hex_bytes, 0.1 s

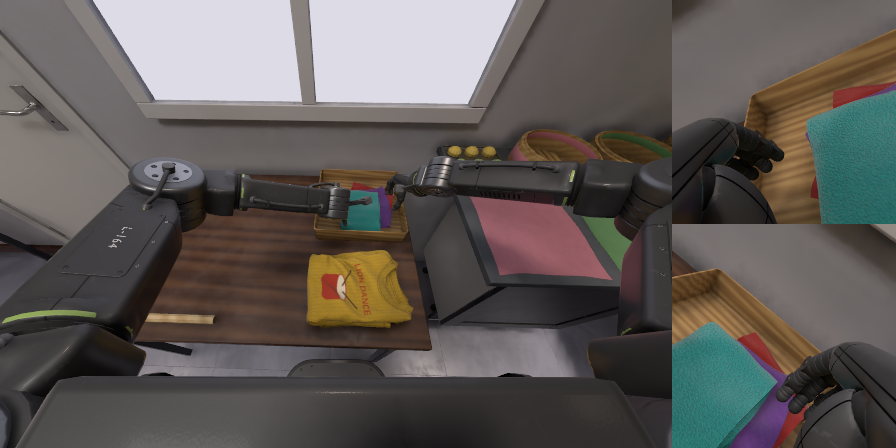R 165 495 447, -19 98 -2, -13 0 99, 50, tips 13 8 104, 18 70 105, 4 71 106, -11 71 102, -24 73 92. L 11 540 445, 18 98 11, 29 5 -95, 81, tips 13 11 103, 18 -89 104, 3 -90 106, -11 -90 102, -24 -87 86. Base. Head 0 54. Camera 1383, 0 81 59, 100 0 0

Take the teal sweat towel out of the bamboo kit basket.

8008008008008008005F08008008008008008008008008008008008008008008007FA801817800800800000800800800800800800800800800800800800800800800800800800800800
